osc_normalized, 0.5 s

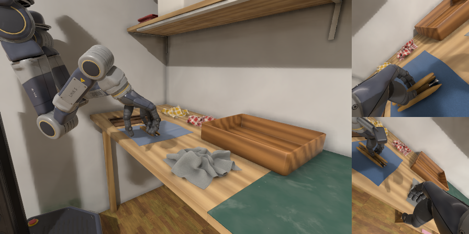R 384 -341 869, 0 0 -100, 99 14 0, 44, tips 15 18 124, 21 76 125, 4 76 125, -12 77 122, -28 79 109. L 509 -82 800, 14 1 -99, -99 -10 -14, 10, tips 15 -33 124, 23 -58 125, 6 -57 125, -10 -43 56, -22 -42 51. Base. Camera 226 -893 1070, 44 86 -27, 89 -46 1

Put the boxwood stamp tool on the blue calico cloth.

[0.000, 0.000, 0.000, 0.000, 0.000, 0.000, 0.09, 0.000, 0.000, 0.000, 0.000, 0.000, 0.000, 0.000, 0.000, 0.000, 0.000, 0.000, 0.000, 0.000, 0.000, 0.000, 0.005, 0.002, -0.048, 0.000, 0.000, 0.000, 1.00, 0.000, 0.000, 0.000, 0.000, 0.000, 0.000, 0.000, 0.000, 0.000, 0.000, 0.000, 0.000, 0.000, 0.000, 0.000, 0.000, 0.000, 0.000]
